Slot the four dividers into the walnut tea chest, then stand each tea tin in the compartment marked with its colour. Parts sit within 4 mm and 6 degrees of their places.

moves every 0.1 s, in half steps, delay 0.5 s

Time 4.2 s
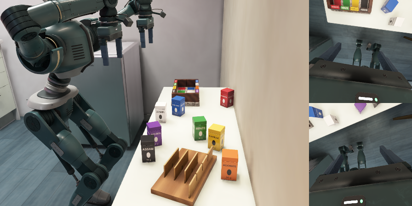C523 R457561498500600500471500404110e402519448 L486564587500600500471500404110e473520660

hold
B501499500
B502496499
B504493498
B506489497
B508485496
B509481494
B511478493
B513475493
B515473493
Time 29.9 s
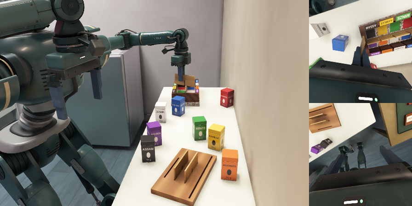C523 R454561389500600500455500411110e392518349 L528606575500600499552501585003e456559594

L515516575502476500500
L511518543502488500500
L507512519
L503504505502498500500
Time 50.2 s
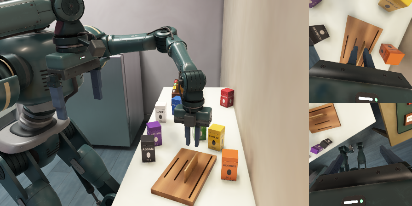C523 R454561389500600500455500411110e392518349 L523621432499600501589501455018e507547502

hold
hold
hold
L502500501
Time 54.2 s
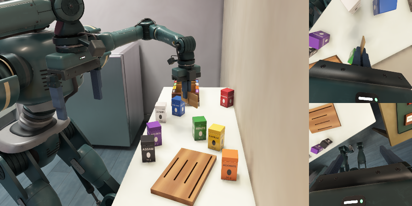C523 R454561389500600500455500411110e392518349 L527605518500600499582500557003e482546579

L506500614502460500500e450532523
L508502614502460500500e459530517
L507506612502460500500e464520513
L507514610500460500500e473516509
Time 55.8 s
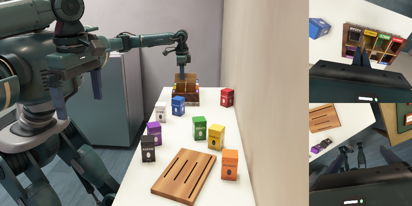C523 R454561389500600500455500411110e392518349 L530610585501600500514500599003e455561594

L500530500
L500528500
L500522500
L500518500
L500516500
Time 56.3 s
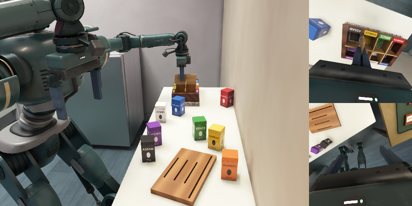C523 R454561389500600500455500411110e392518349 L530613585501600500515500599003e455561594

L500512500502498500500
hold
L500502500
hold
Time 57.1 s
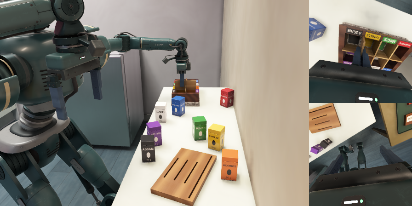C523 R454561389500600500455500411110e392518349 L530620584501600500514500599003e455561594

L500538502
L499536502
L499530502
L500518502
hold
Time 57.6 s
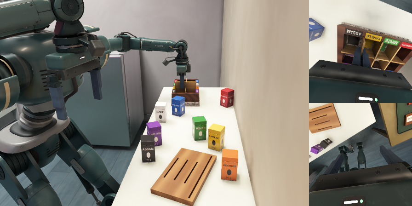C523 R454561389500600500455500411110e392518349 L530624585501600500514500599003e455560594

hold
L500504502500500502515
L500502500
L502498500
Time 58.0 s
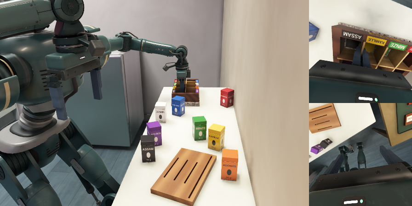C523 R454561389500600500455500411110e392518349 L530630585501600500514500599003e456560593

hold
L500498500
hold
hold
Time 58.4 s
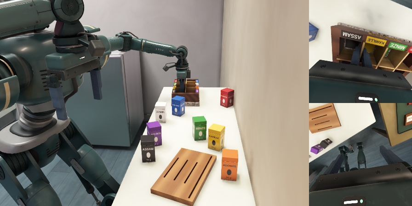C523 R454561389500600500455500411110e392518349 L530630585500600500514500599018e457560593

hold
L500482500
L500464500500502500539
L505452497500508498500
L512450491503518495500
L529458483508542492500
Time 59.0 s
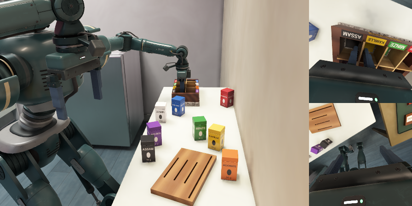C523 R454561389500600500455500411110e392518349 L530630585500600500514500599018e457560593

L545470474514566490500
L556480467518580489500e534486487
L558484467520584489500e533492485
L558486467522584490500
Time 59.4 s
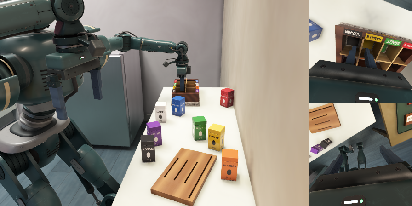C523 R454561389500600500455500411110e392518349 L531620584502600501521499598039e456560594

L559488465527584491500
L559490465530584495500
L557492465532584496500
L558494467535582499500
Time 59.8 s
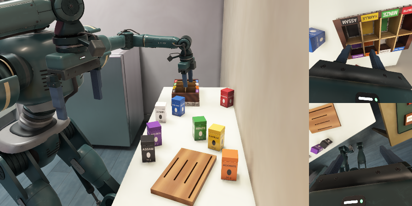C523 R454561389500600500455500411110e392518349 L542615578513599510568484571057e462557591

L558494467537580501500
L557496465542578502500
L555500466544576503500
L556504467545572505500
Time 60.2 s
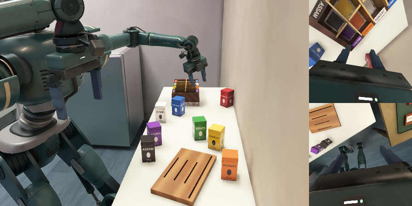C523 R454561389500600500455500411110e392518349 L555613570526595518595471512057e471552587

L552508470541566506500
L537512476532550504500
L521516486521530503500
L509512494
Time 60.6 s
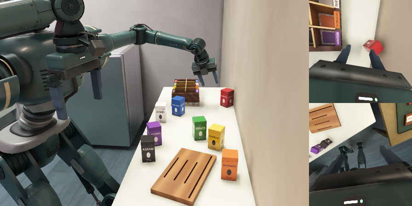C523 R454561389500600500455500411110e392518349 L566612564537589527587477456057e481549581

L503504497502504500500
hold
hold
hold
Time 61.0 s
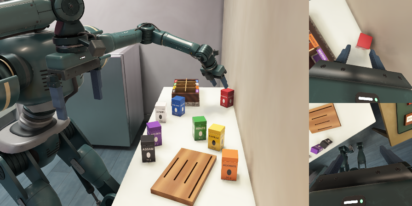C523 R454561389500600500455500411110e392518349 L576614558546583532560498420057e487548574

L510512506
L519526512
L522534513
L520534514
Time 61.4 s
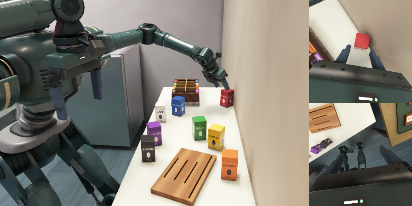C523 R454561389500600500455500411110e392518349 L576615558547582533557500418057e487548574

L517530512
L515526509
L507514504
L502504501
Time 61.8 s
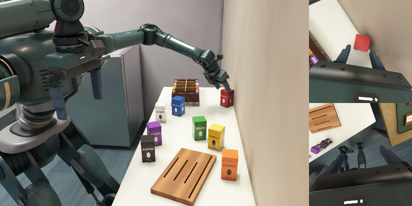C523 R454561389500600500455500411110e392518349 L580621560547582533557500418057e490549572

hold
L500500500500500500485
hold
hold
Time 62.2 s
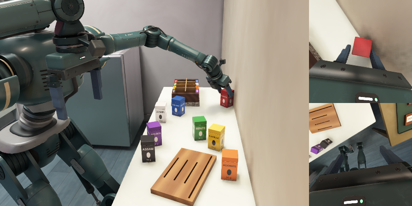C523 R454561389500600500455500411110e392518349 L583625562547582533557500418057e492551569

hold
hold
L500500500500500500493
L500500500500500500504
hold
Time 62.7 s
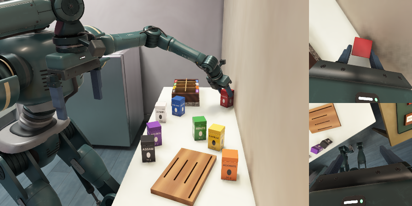C523 R454561389500600500455500411110e392518349 L583625562547582533557500418047e492551569

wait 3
L497484503
L491464506500498502500
L478438520499492502500
L462422538497484503500
L447424561497474503500
L435436576497468503500
L426452584497464503500
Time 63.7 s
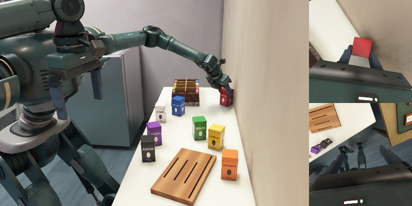C523 R454561389500600500455500411110e392518349 L582622563547582533557500418047e491550570

L421462588499462502500
L421470588500460502500
L420476590502460501500
L418482593502460500500e445530526
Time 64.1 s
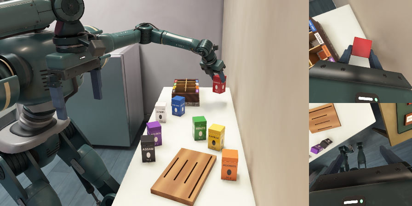C523 R454561389500600500455500411110e392518349 L571606574539584538571500429047e481549581

L418488593504460499500e441532527
L419498588506462499500e447534519
L426504582508464498500
L448512556506474499500
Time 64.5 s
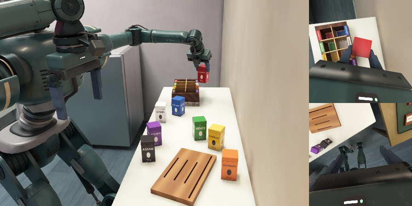C523 R454561389500600500455500411110e392518349 L551599596524584548589500455047e468553589

L468516535504484499500
L487510516
hold
hold
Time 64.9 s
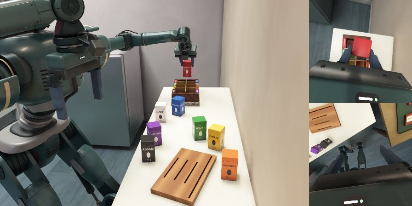C523 R454561389500600500455500411110e392518349 L535599614511582555598500481047e456560594

hold
hold
L500514502
L503532503500498502500
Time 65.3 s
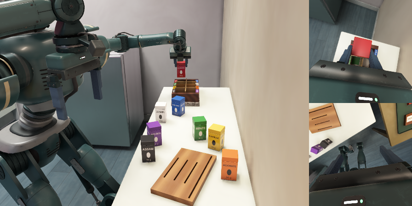C523 R454561389500600500455500411110e392518349 L532601617509582557599499486047e453561594

L502546501
L502552500500500500500
L498556500e500506500
L498552500
L500538500
L500522500
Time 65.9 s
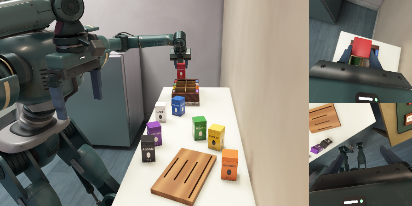C523 R454561389500600500455500411110e392518349 L532605617507582557599500486047e454561594

L500510500
hold
hold
hold
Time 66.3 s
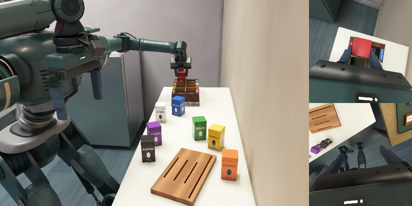C523 R454561389500600500455500411110e392518349 L532618617508582557599500486047e454561594

hold
L500500500500500500514
hold
hold
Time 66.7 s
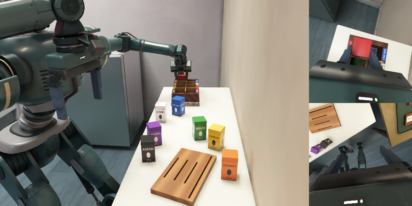C523 R454561389500600500455500411110e392518349 L532619617508582557599500486047e455561594

hold
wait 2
L500484498
L500468498500500500506
L499456494498498499500
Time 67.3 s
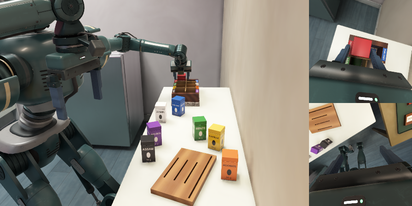C523 R454561389500600500455500411110e392518349 L532619617508582557599500486061e455561594

L499452486495494497500
L493464456487484489500e492514500
L487478425477474481500
L484490403470466479500
L482496393466460480500
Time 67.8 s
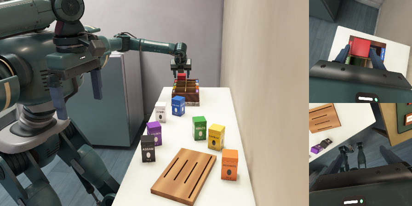C523 R454561389500600500455500411110e392518349 L532613616508582556599499487067e454561594

L483500391465458482500e500516498
L482504387463456483500
L482506387463456484500
L480508387462456489500
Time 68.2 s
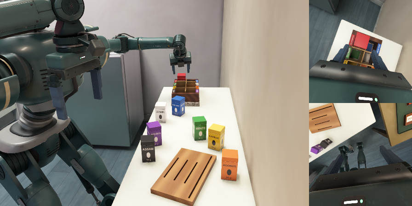C523 R454561389500600500455500411110e392518349 L530607602510589544599487505067e452563594

L482512387461454491500
L482514389461454493500
L482518395464458497500
L484522403467462498500
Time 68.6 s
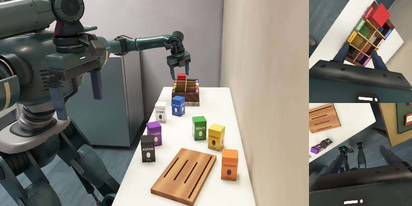C523 R454561389500600500455500411110e392518349 L527608581511596526591480536067e452566594

L488524429475472500500
L494522460486484501500
L498514482494492500500
L499506494
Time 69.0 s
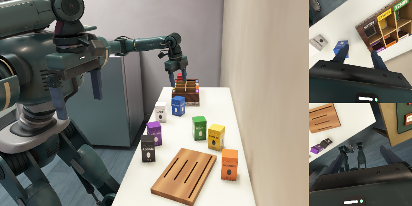C523 R454561389500600500455500411110e392518349 L523610554513599500570491571067e452566594

hold
hold
L500512500
L498524499500502500500
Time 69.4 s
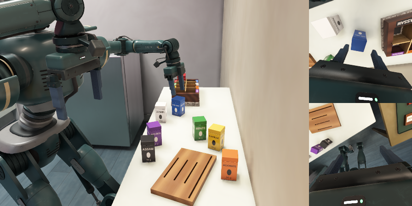C523 R454561389500600500455500411110e392518349 L521614544514599490559500581067e453565594

L498534499e502484501
L498542499e503476503
L500538500e506482500
L500528500500500500475e508488498
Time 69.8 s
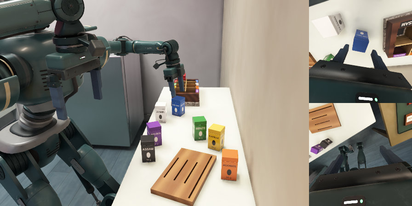C523 R454561389500600500455500411110e392518349 L521615544514598490558500581067e453565594

L500516500
L500508500
hold
hold
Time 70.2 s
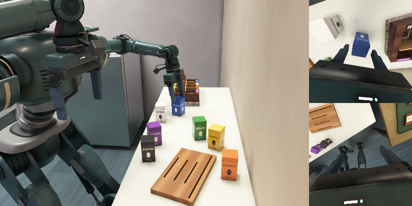C523 R454561389500600500455500411110e392518349 L520623543514598490559500581067e453562594

hold
L500500500502500500493
L500500500502500500504
L500500500500500500500
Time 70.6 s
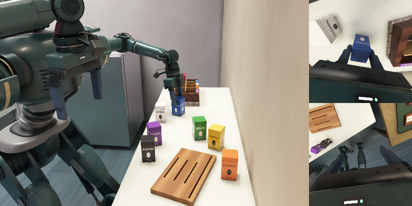C523 R454561389500600500455500411110e392518349 L520626543514598490559500581047e454561594

hold
L500498502
L500484502
L503464503
L506438517500496500500
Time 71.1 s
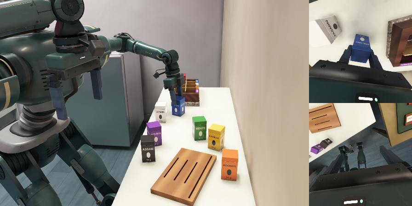C523 R454561389500600500455500411110e392518349 L520626543514599490559499581047e454561594

L513420536500492500500
L521418561500488500500e490514500
L528428578500486500500
L532440587500484500500
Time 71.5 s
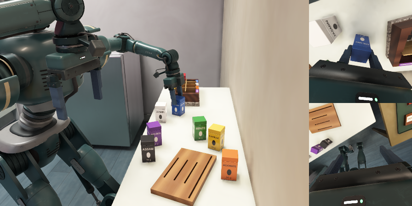C523 R454561389500600500455500411110e392518349 L521624544514599490559500581047e453561594

L534450595500482502500
L535460598500480502500e512496497
L536466602502480500500e516496496
L538474604502480500500e519490495
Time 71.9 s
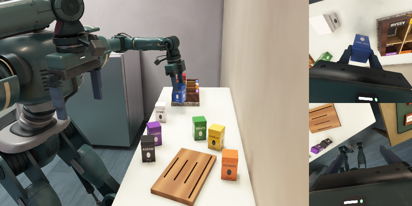C523 R454561389500600500455500411110e392518349 L525606556515598491552500585047e451563595

L539480606502480500500e525484494
L539484608502478500500e531482490
L539490608501478498500
L538498604501480498500
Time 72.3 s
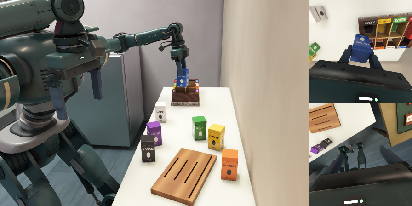C523 R454561389500600500455500411110e392518349 L532596577515599493539501592047e453562594

L534506597502482500500
L526512570502486500500
L515516542504492499500
L507510519
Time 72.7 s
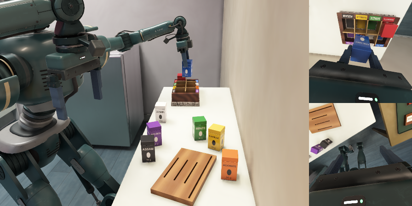C523 R454561389500600500455500411110e392518349 L539593598516599495526501597047e459558592

hold
hold
L500500500
hold
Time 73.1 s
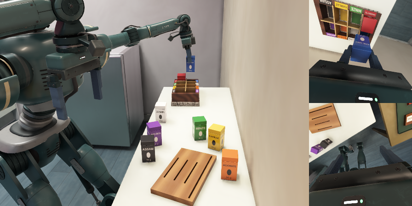C523 R454561389500600500455500411110e392518349 L545595616517599497514501599047e468552589

hold
L500500500
L500502498
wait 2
L500498500
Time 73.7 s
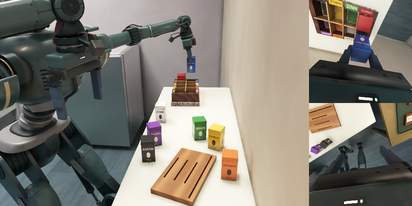C523 R454561389500600500455500411110e392518349 L545595617517599498514500599047e468552589

hold
L500506500
L500522498
L498538499
L498548499
L500554500
L500556500
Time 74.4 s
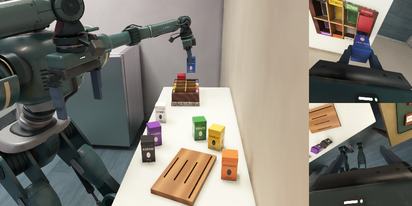C523 R454561389500600500455500411110e392518349 L545596617517599498514500599047e468552589

L500556500502500500500
L500554500
L500544500
L500530500
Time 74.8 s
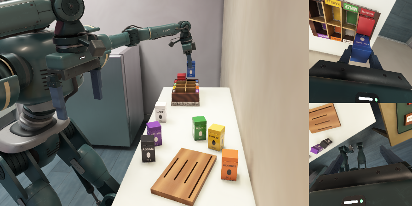C523 R454561389500600500455500411110e392518349 L545606616517599497514500599047e466554590

L500516500
hold
hold
hold
